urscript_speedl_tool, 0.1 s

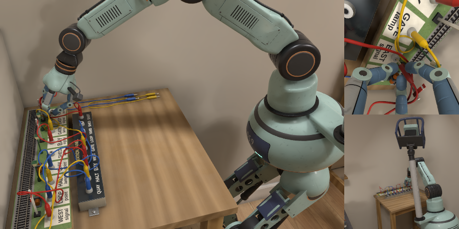R -375 539 837, -44 89 -6, -85 -44 -29, 14, tips 0 -15 146, 13 7 147, -13 7 147. Base. Camera 612, 0 55 83, 100 0 0

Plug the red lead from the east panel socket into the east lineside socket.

speedl(in_tool([0.000, 0.000, 0.000, 0.03, 0.05, 0.02]), a=5)
rq_move(229)
set_thumb([0.000, -0.017, 0.002])
set_index([0.000, 0.000, 0.000])
set_middle([0.000, 0.000, 0.000])
set_base([0.000, 0.000, 0.00])
